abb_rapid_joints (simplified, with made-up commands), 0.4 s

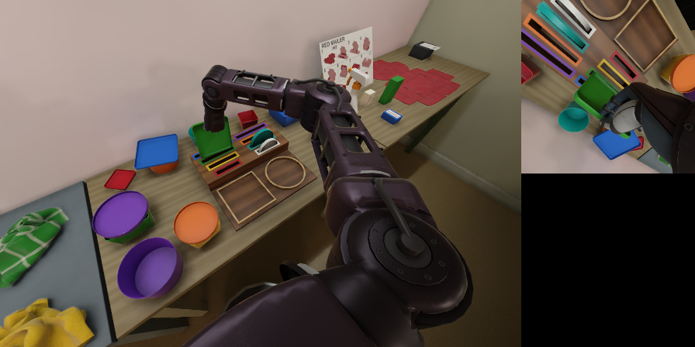R joints 81 43 -83 78 76 -67 -141, 647 -223 212, 86 4 -50, -50 13 -85, 0, tips 12 34 104, 19 45 105, 4 46 105, -8 36 47, -18 35 43. Torso joints 695. Base. Head -36 53. Camera 112 -46 627, 48 -35 -80, -59 -81 0
MoveAbsJ [81.3,43.2,-83.0,78.1,75.6,-67.4,-140.7], v10, fine, tool0;
g_MoveTo 0.0;
Set_thumb [11.7,33.9,103.8];
Set_index [19.3,44.5,105.5];
Set_middle [4.4,45.6,105.2];
Set_ring [-8.5,36.3,46.7];
Set_little [-18.4,35.1,42.6];
Set_torso [694.8];
Set_base [0.0,0.0,0.0];
Set_head [-35.9,53.2];

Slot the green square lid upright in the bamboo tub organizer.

MoveAbsJ [80.1,43.1,-83.0,77.4,75.0,-65.5,-141.7], v20, fine, tool0;
g_MoveTo 0.4;
Set_thumb [14.6,47.0,98.8];
Set_index [18.3,36.6,102.2];
Set_middle [4.8,40.2,102.7];
Set_ring [-8.6,36.1,46.5];
Set_little [-18.0,35.1,42.5];
Set_base [0.0,-0.1,0.0];
